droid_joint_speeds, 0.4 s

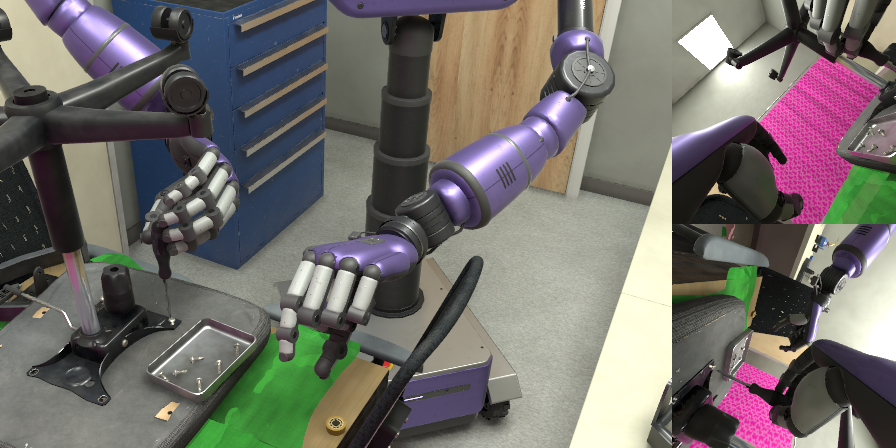R joints 7 93 -68 135 -61 -70 52, 532 -656 920, 72 -66 -22, 69 72 5, 26, tips 27 56 218, 37 107 219, 6 108 218, -21 102 213, -48 106 191. L joints 59 -15 -92 49 119 19 -69, 811 -475 846, 55 -51 -66, -27 64 -72, 45, tips 27 -33 218, 27 -132 220, 11 -76 130, -17 -70 116, -37 -68 104. Torso joints 507. Camera 1647 -705 1605, -81 26 -52, 29 96 2

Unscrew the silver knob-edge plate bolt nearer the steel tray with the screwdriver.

[0.16, -0.63, 0.21, 0.09, 0.70, -0.79, -0.78, 0.94, 0.000, 0.000, 0.000, 0.000, 0.000, 0.000, 0.000, 0.000, 0.000, 0.000, 0.000, 0.000, 0.000, 0.000, 0.000, 0.00, 0.00, 0.00, 0.00, 0.00, 0.00, 0.00, 0.73, 0.000, 0.000, 0.000, 0.000, 0.000, 0.000, 0.000, 0.000, 0.000, 0.000, 0.000, 0.000, 0.000, 0.000, 0.000, 0.000]
